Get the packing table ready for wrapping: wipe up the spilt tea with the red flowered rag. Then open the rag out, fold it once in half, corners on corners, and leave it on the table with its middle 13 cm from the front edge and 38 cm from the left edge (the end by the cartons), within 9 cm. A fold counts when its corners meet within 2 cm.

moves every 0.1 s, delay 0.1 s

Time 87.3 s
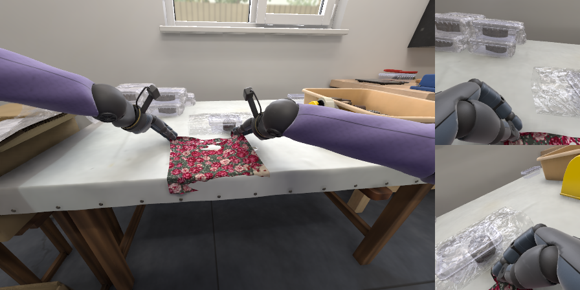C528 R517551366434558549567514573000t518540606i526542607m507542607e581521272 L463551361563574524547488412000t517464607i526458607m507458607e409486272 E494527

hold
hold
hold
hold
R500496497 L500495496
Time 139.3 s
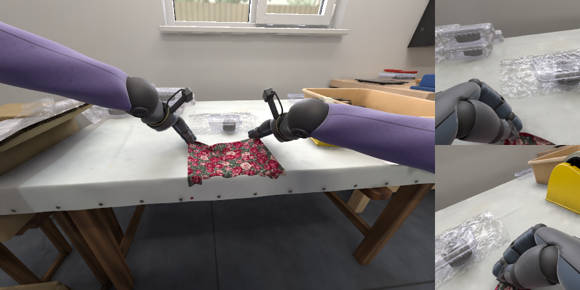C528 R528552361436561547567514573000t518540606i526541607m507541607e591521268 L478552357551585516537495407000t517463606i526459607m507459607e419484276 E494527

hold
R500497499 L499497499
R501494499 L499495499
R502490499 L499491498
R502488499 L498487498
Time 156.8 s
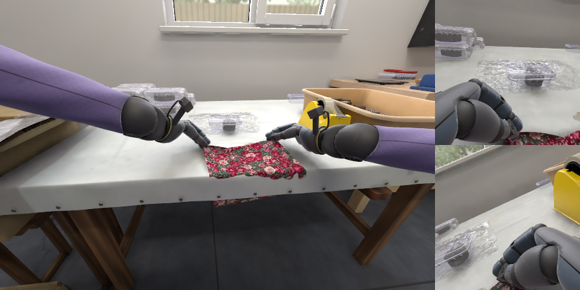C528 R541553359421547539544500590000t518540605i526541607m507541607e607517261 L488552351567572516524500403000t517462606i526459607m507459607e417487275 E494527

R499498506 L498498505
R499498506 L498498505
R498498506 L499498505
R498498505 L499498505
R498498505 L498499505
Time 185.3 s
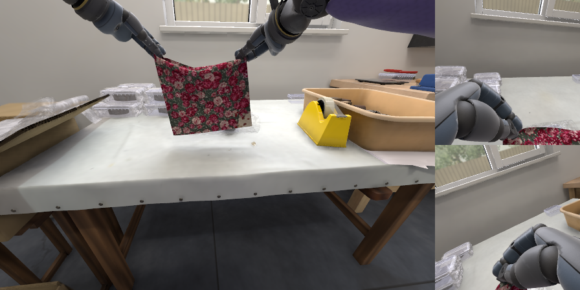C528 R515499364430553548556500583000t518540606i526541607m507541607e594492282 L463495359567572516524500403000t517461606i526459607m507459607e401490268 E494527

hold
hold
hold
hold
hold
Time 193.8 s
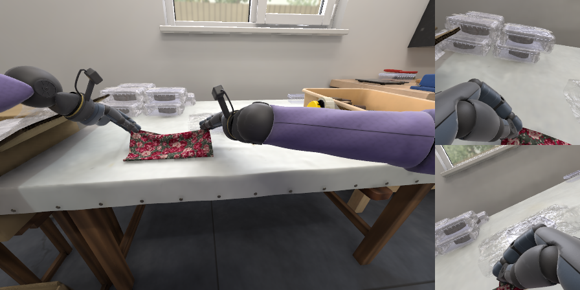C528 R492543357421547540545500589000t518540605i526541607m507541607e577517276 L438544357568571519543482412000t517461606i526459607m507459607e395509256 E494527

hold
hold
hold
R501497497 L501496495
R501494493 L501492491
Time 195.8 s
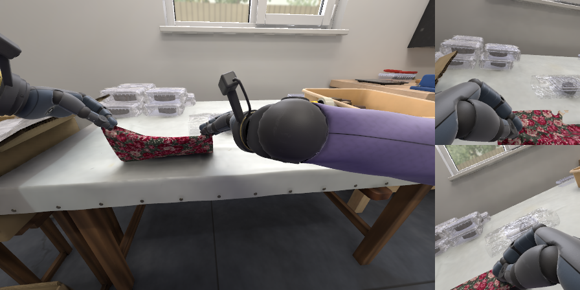C528 R494537331421547539544500590000t518540605i526541607m507541607e590521270 L441530327570570514524496403000t517461606i526459607m507459607e375506234 E494527

R500501499 L500501500
R500498507 L500499508
R499496512 L500498514
R499497515 L499499518e508498515
R499499515 L498501520
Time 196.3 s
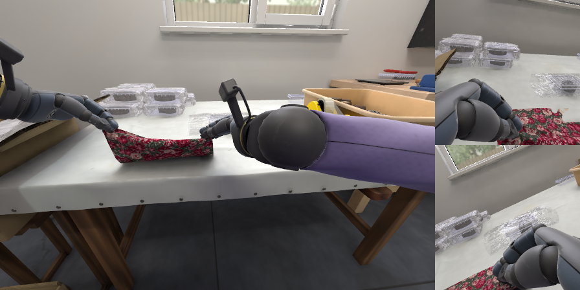C528 R494538334421547539544500590000t518540605i526541607m507541607e588520271 L441531330570570514523496403000t517461606i526459607m507458607e377506238 E494527

R499501515e493495507 L498504521
R498502515e493495507 L499506521
R499503514 L499507520
R499504513 L498509519499500500500
R499505511 L498510517498501500500
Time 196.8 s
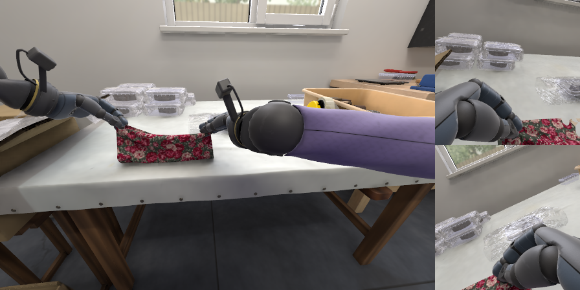C528 R493540342421547539544500590000t518540605i526541607m507541607e585518273 L439534342570570513523495403000t517461606i526459607m507458607e383507246 E494527

R499505509 L499511515497502499500
R500506508 L500512513496503499500
R500506507 L500511512496503499500
R500504505 L500508509
R500502502 L499504505499501500500
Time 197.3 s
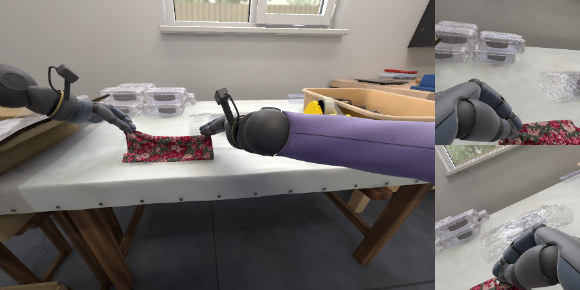C528 R493543347421547539544500590000t518540605i526541607m507541607e582519273 L439541350572569506519488402000t517461606i526459607m507458607e390508253 E494527

R500500500 L499501501499500500500
hold
L501499499t502479491i500514492m500509496
Lt502475489i500516490m500510495
Lt503472486i500518488m500511494
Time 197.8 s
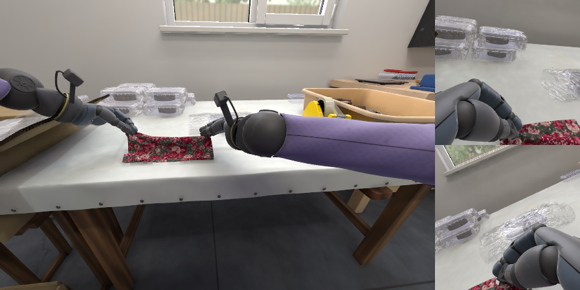C528 R492544348421547539544500590000t518540605i526541607m507541607e582519273 L438542351572570505519487403000t517461606i526459607m507459607e391508254 E494527

R501498499 Lt502479491i500514491m500508495
Lt501482493i500512493m500507496
L500499499
R500499500 L500501501
R500499501 L500504503t502481492i500513492m500508496
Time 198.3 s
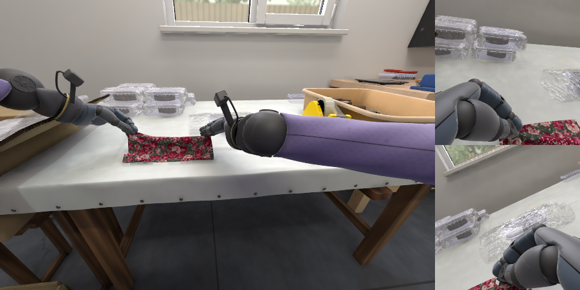C528 R493544348421547539544500590000t518540605i526541607m507541607e582519273 L438542351572570505519487403000t517461606i526458607m507458607e392508254 E494527

R499499502 L499505504t502477490i500515491m500509495
R499499503 L499506505t503474487i500517489m500511494
R499500502 L499507505t503471485i500519487m500512493
R499500502 L499507504t504468482i500521485m500513492
R499500502 L499506502499500499500t504465480i500523484m500514492
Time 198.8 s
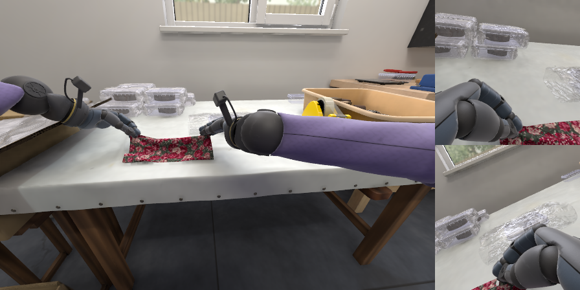C528 R492544349421547539544500590000t518540605i526541607m507541607e581519274 L438546355571570505519488403000t517461606i526459607m507459607e396510256 E494527

R499500501 L499507500498499499500
R499501500 L499507499498499499500
R500501500 L500507499498499499500
R500501501 L500506499498499499500
L500504498498499498500
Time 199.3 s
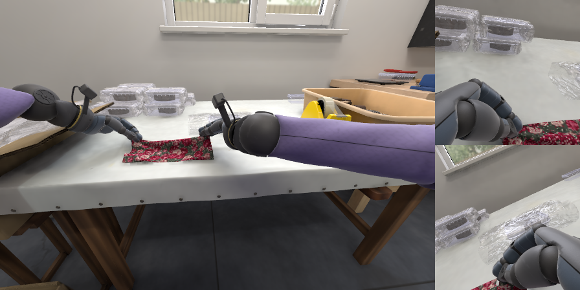C528 R492545350421547539544500590000t518540605i526541607m507541607e580520274 L438551356571570505522484404000t517460606i526459607m507459607e398510257 E494527

L500502498t504466480
L499500498500500499500
hold
hold
hold
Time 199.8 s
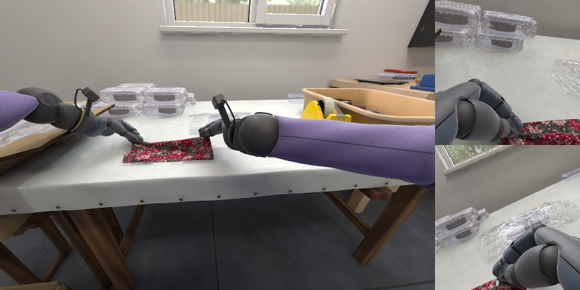C528 R492546351421547539544500590000t518540605i526541607m507541607e579520274 L438552356572570505523483404000t517460606i526459607m507459607e398511257 E494527

L499499498
L499498498
L499496497
R500499499 L499493497
Re499496503 L500491497
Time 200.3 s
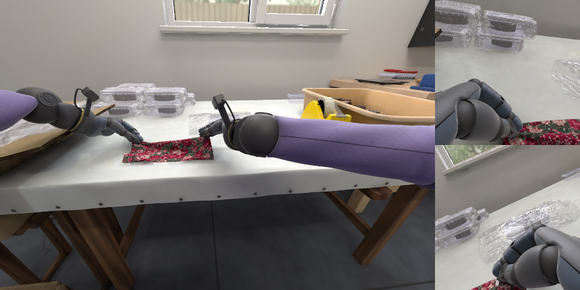C528 R492546351421547539544500590000t518540605i526541607m507541607e579520274 L438551355572570505523482404000t517460606i526459607m507459607e397510257 E494527

L501491498t503472485i500519487m500511493
L501492498t502478490i500515491m500509495
L501492497t501483493i500512493m500507496
L501492497
L500493497
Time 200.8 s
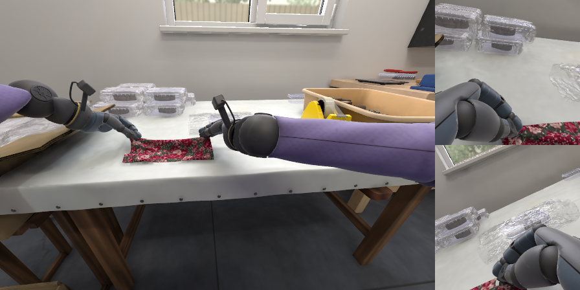C528 R492546351421547539544500590000t518540605i526541607m507541607e580519274 L438548355572569504523483404000t517460606i526459607m507459607e396509256 E494527

L500493497501501500500
L501492496
L501493496501501500500
L501493496502502500500
L501493496
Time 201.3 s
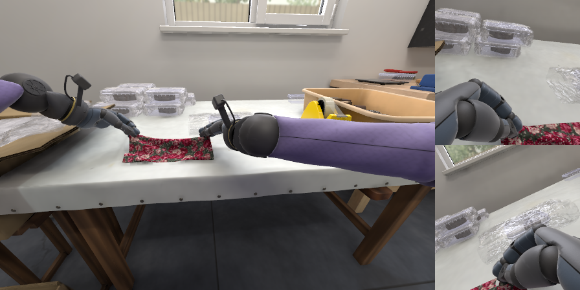C528 R492546351421547539544500590000t518540605i526541607m507541607e580519274 L438545354572569504521484404000t517460606i526459607m507459607e394509255 E494527

L501493496501501500500
L501493496502501500500
L501493496
L501494496501499501500e497495500
L501495497500496502500
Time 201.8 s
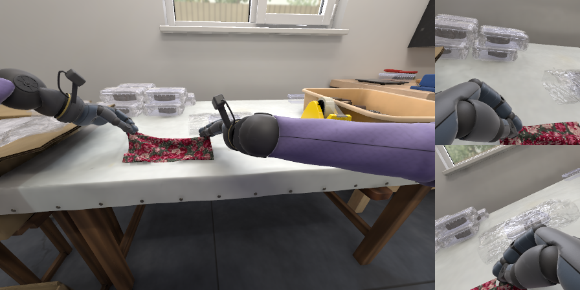C528 R492546351421547539544500590000t518540605i526541607m507541607e580519274 L438542352572569505520487403000t517460606i526459607m507458607e392508254 E494527

L501497498500492503500
L502500499499490503500
L502500499499489503500
L501500499499489503500
L501501498499488502500
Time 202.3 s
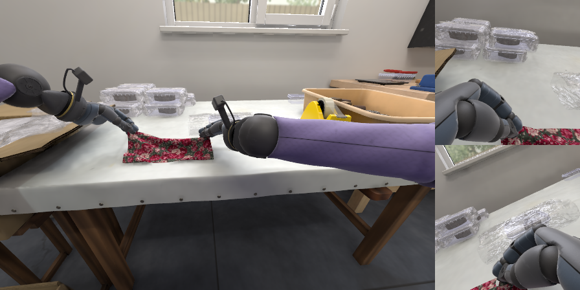C528 R492546351421547539544500590000t518540605i526541607m507541607e580519274 L439542352566573516536487408000t517460606i526459607m507459607e390507253 E494527

L501501498499487501500
L502500499500486500500
L502500500500485500500
L501502499499485500500
L501501499500486500500
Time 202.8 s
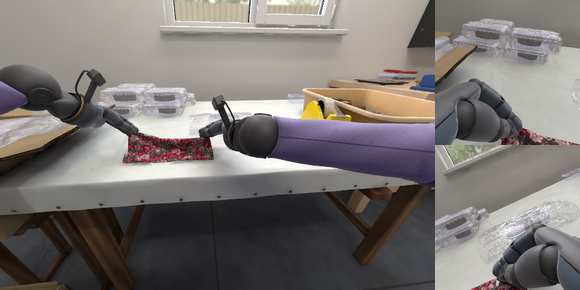C528 R492546351421547539544500590000t518540605i526541607m507541607e580519274 L439544353559574531559486420000t517460606i526459607m507459607e392511252 E494527

L501501499500486500500
L502501499500487500500e508504504
L501500499500491500500
L500499499500494500500
hold
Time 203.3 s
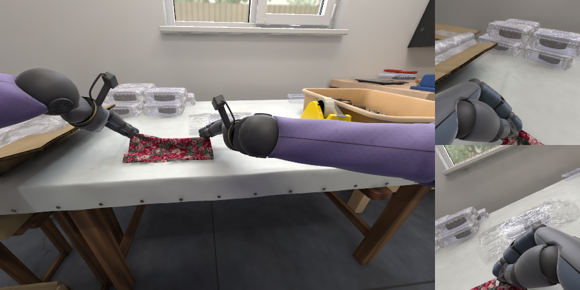C528 R492546351421547539544500590000t518540605i526541607m507541607e580519274 L439545353551574543574486435000t517460606i526459607m507459607e395514253 E494527

hold
hold
hold
hold
R501498499501500498500 L501499499500502500500
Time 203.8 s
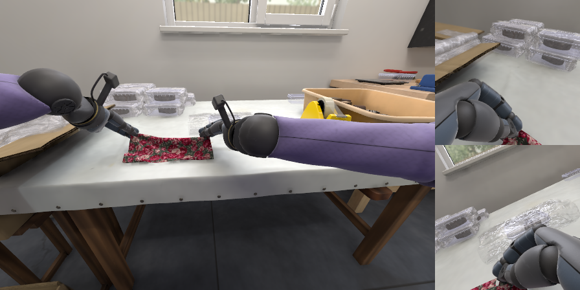C528 R492546351421547539544500590000t518540605i526541607m507541607e580519274 L439545353551574544575486436000t517460606i526459607m507459607e395514253 E494527

R500498499502500497500 L500498499501505501500
R500497498504499495500 L499497500502509502500
R500497498506499493500 L500497500502513502500
R500497498507499491500 L500498500502515502500
R500497498507498491500 L500498500502516502500
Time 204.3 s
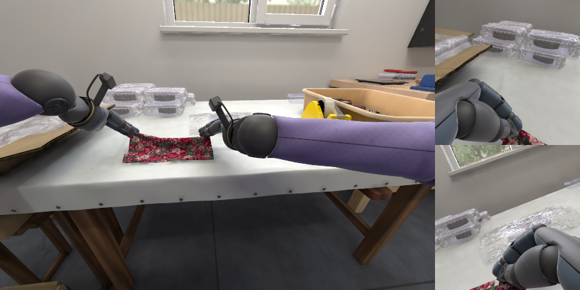C528 R492545351425551542543490590000t518540606i526541607m507541607e579518275 L439544353555575537565489424000t517460606i526459607m507458607e393512252 E494527

R500497498506498491500 L499497499503516502500
R501497498506499491500 L499497499503516502500
R500497497507499491500 L500497500503516502500
R500497498507498491500 L500497500503515502500
R500497498507498492500 L500497500503515502500
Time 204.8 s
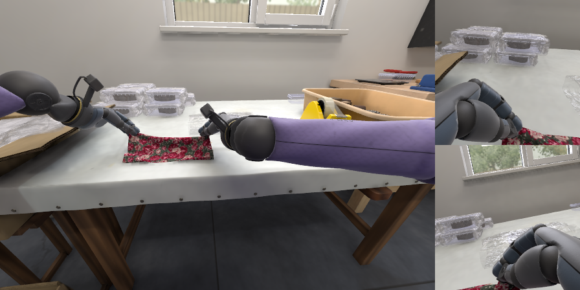C528 R492545350433559546537472589000t518540606i526541607m507541607e579517276 L439544353562575523539496408000t517460606i526458607m507458607e390507252 E494527

R500497498506499492500e498496504 L500497500502514502500
R500498498505499494500 L500497500502511502500
R500498498503499496500 L501498499502507501500
L501498498501504501500
hold
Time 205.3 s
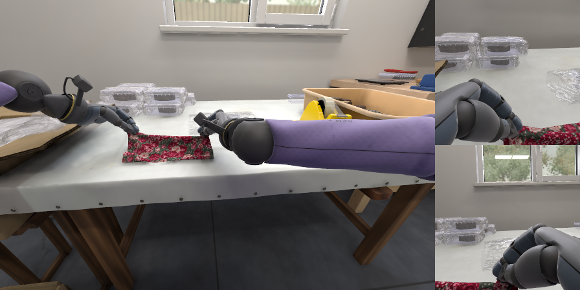C528 R492544350439562550531461587000t518540605i526541607m507541607e579516277 L438543353563576514521500402000t517461606i526458607m507458607e390505254 E494527

L501498499
hold
hold
hold
hold
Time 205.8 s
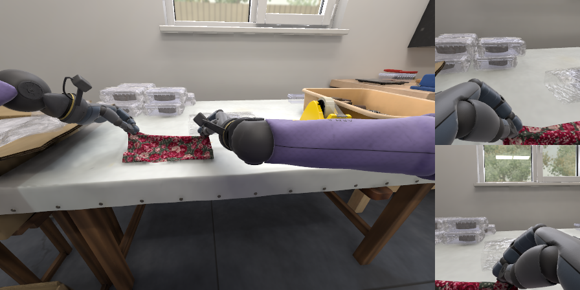C528 R492544350439562550531461587000t518540605i526541607m507541607e579516277 L438543353563577513520500402000t517461606i526458607m507458607e390505254 E494527

hold
hold
hold
R501498500500500501500
R501498500498500502500 L501499500
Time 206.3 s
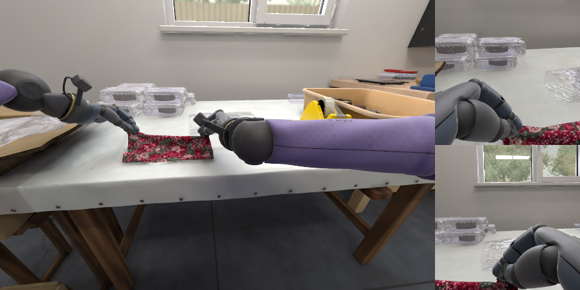C528 R492544350439562550531461587000t518540605i526541607m507541607e579516277 L438543353563577513520500402000t517461606i526458607m507458607e390505254 E494527

R501498501496500504500 L501499501
R500498502494499506500 L501499502
R501499503493499507500 L500498502
R501499503493499508500 L500498502
R501499502494499508500 L500499502
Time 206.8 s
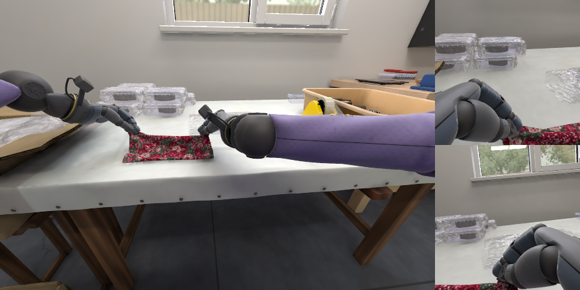C528 R492544351432560543533473590000t518540605i526541607m507541607e580516277 L438543355563577513520500402000t517461606i526458607m507458607e391505255 E494527

R501499502494499507500e500496502 L500500502
R501500501494499506500 L501500501
R501501500494499505500 L501500500499500500500
R501504497495498504500 L501502498
R501504497496498503500 L501502497
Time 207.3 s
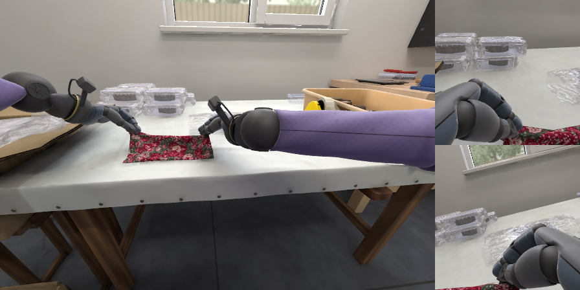C528 R492545352425556535534487593000t518541605i526541607m507541607e581515277 L438544356563577512520499402000t517461606i526458607m507458607e392505256 E494527

R501505496497498502500 L501503497499500501500
R501504496497498502500 L500503497
R502505496497498502500 L501503497
R502505496497498502500 L501503497499499500500
R501505496497498502500 L501502497e502498503
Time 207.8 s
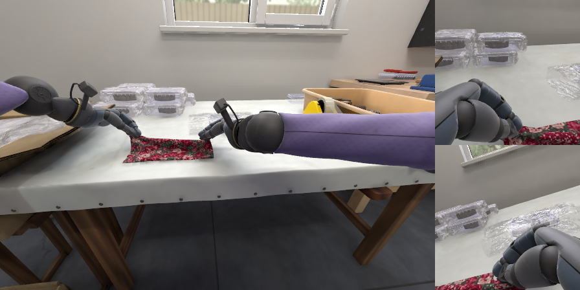C528 R492548350421554529531494595000t518541605i526541607m507541607e582515276 L438547355562577511520498402000t517461606i526458607m507458607e393506256 E494527

R501504497497498502500 L501502497499500501500
R500503497497498502500 L500500498
L501500498
hold
R501499499
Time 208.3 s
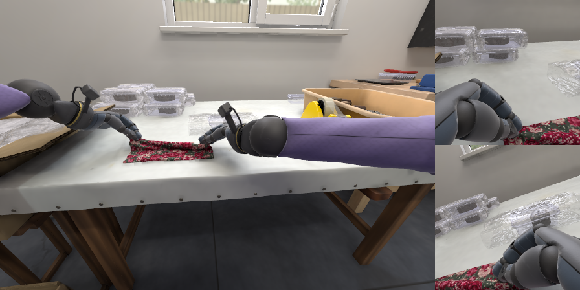C528 R492551349419553524528500596000t518541605i526541607m507541607e583515276 L438549355562578511521497402000t517461606i526458607m507458607e392506256 E494527

hold
hold
hold
R499499499t503531482i500478484m500487492
R498499498t502518491i500489492m500497497
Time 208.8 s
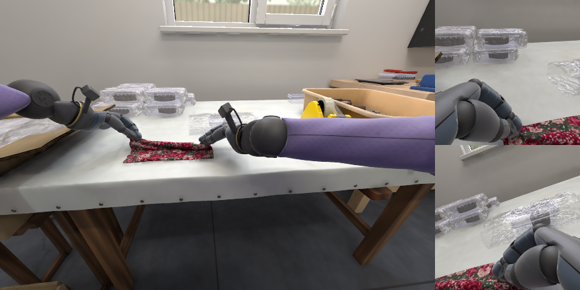C528 R492551349419553524528500596000t518541605i526541607m507541607e583516276 L438548354562578511521497402000t517461606i526458607m507458607e392506256 E494527

R498500498t499491500i500513500m500512500
R498500499t499473501i500529501m500525501
R497499499t499471501i500525500m500528500
R497498500t499467500i500520500m500522499
R498499501t499485499m500509499
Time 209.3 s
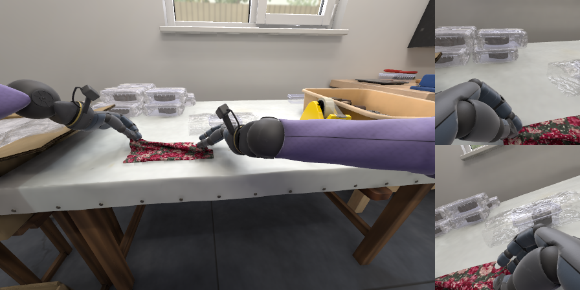C528 R490551349419553524528500596031t517519606i526566607m507566607e581516276 L438548355562578511521497402000t517461606i526458607m507458607e392506256 E494527

R498499501t500494499m500503499
R497498501t500501500
R497498502
R498498503
R500499503
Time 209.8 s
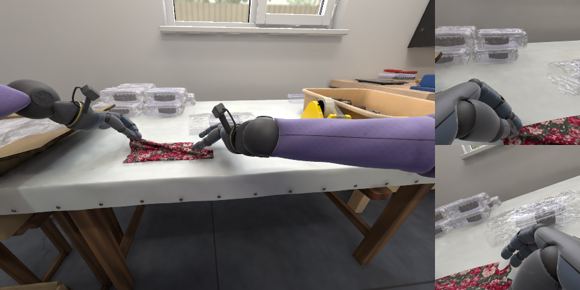C528 R489551350419553524528500596045t517510605i526571607m507571607e579516277 L438548355562578511521497402000t517461606i526458607m507458607e392506256 E494527

R500499502
R500498502
R500498502
R501498502
hold
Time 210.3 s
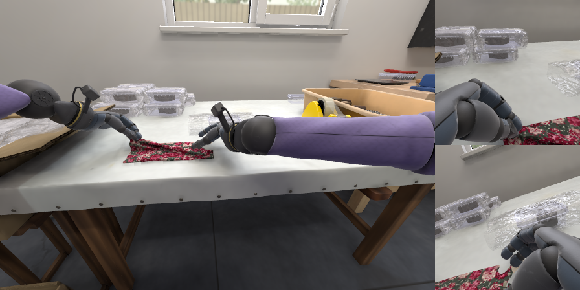C528 R489551352419553524528500596045t517510606i526571607m507571607e578515277 L438548354562578511521497402000t517461606i526458607m507458607e392506256 E494527

R500499500
R500499500
hold
hold
hold
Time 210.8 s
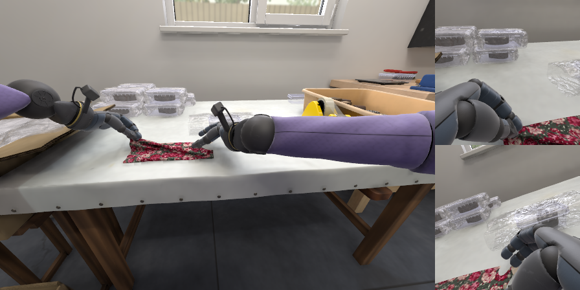C528 R489551353419553524528500596045t517510606i526571607m507571607e578515277 L438548354562578511521497402000t517461606i526458607m507458607e392506256 E494527

R501499497496502501500t500503500i500498500m500499500
R501500495494504502500t500510499i500493499m500496499
R501499495495503502500t500504500i500495500m500495500e500497503
R500499495t500508499i500494499
R501498497499501500500t500501500i500496500m500496500
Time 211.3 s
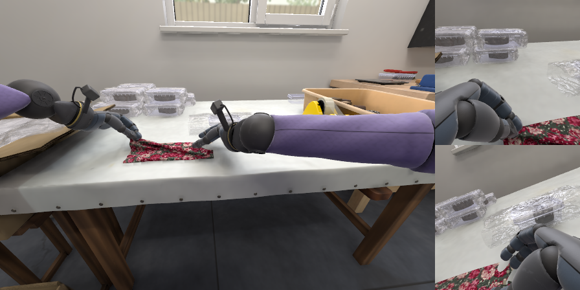C528 R489551351419553524532507594035t517516605i526566606m507566606e578514278 L438549354562578511521497402000t517461606i526458607m507458607e392506256 E494527

R501499497t500506499i500495499
R500498497499500500500t501515497i500488497m500494499
R500499496499501501500t500502500i500496500m500496500
R500498496498501501500t500500501i500497501m500497501
R500499496498501500500t500501501i500498500m500500501
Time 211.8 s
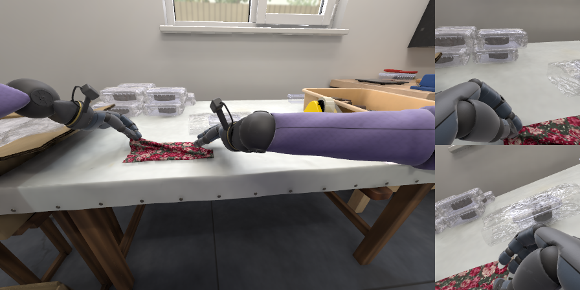C528 R489551350419553524534509594018t517525604i526559606m507559606e579515277 L438548354562578511521497402000t517461606i526458607m507458607e392506256 E494527

R501498497498501500500t500500501i500497501m500497501
R500499497498501501500t500505499i500495499m500498500
R500498497498502501500t501515495i500488496m500494498
R500499496497502501500t499502500i500495500m500495500
R500498496499501500500t499499502
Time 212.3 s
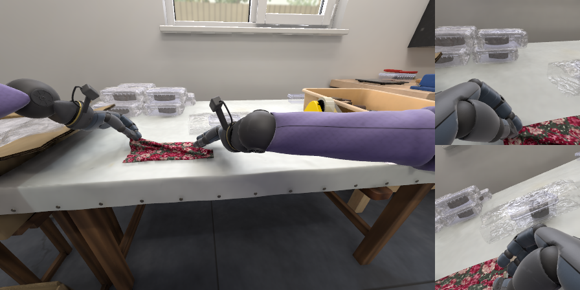C528 R488551349419553524536513592004t518533603i526552605m507552605e579515277 L438548354562578511521497402000t517461606i526458607m507458607e392506256 E494527

R500497497t499496503i500499502m500499502
R500497497498501501500t500500501i500497501m500497501
R501497497495503502500t500504500i500495500m500495500
Rt500505500i500495500m500495500
Ri500495500m500495500
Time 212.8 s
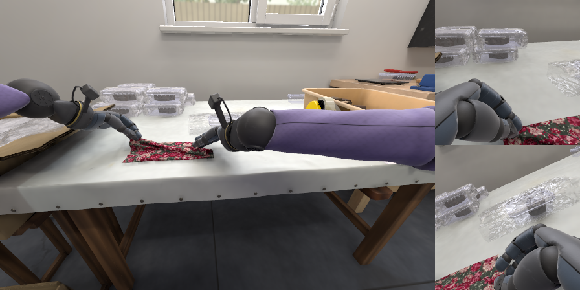C528 R488551347419553524538518590001t517531606i526548607m507548607e579514277 L438548354562578511521497402000t517461606i526458607m507458607e392506256 E494527

R500499499t500504500i500495500m500495500
Rt500505500i500495500m500495500
Rt500505500i500496500m500496500
Rt500506499
Rt501508497i500494497m500496498
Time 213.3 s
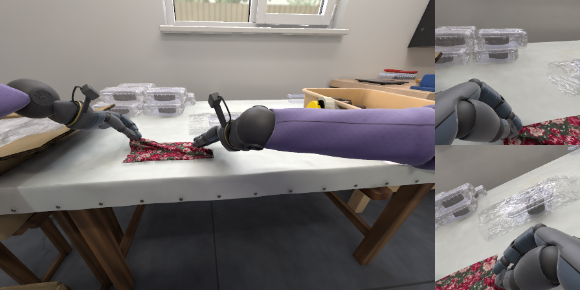C528 R488551347419553524539518590000t517534607i526543608m507543608e579515278 L438548354562578511521497402000t517461606i526458607m507458607e392506256 E494527

Rt502518493i500487493m500492496
Rt503529485i500480487m500488493
Rt505534481i500477484m500486492
Rt505533481i500478484
hold
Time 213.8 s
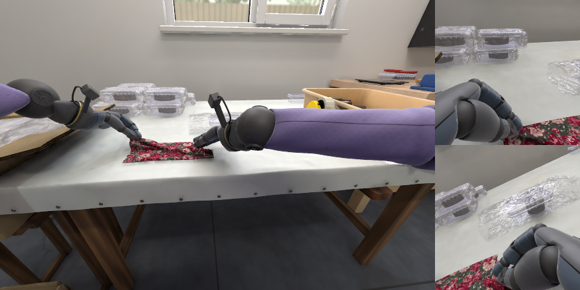C528 R488551347419553524539518590000t517539605i526540607m507540607e579515278 L438548354562578511521497402000t517461606i526458607m507458607e392506256 E494527

hold
hold
hold
hold
hold
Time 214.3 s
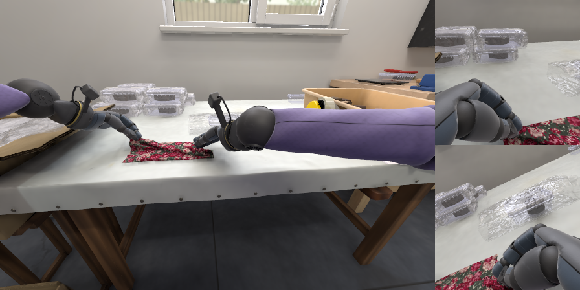C528 R488551347419553524539518590000t517539605i526540607m507540607e579515278 L438548354562578511521497402000t517461606i526458607m507458607e392506256 E494527

hold
hold
hold
hold
hold
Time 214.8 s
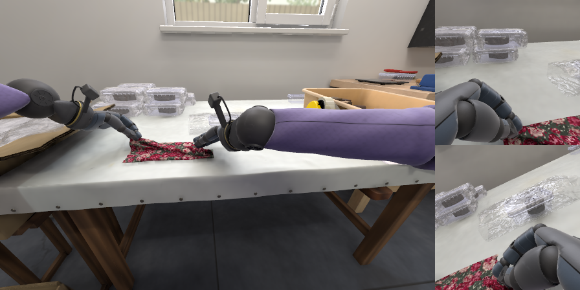C528 R488551347419553524539518590000t517539605i526540607m507540607e579515278 L438548354562578511521497402000t517461606i526458607m507458607e392506256 E494527

hold
hold
hold
hold
hold
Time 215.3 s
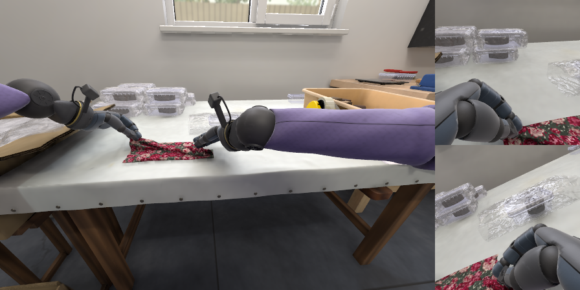C528 R488551347419553524539518590000t517539605i526540607m507540607e579515278 L438548354562578511521497402000t517461606i526458607m507458607e392506256 E494527

hold
hold
hold
hold
hold
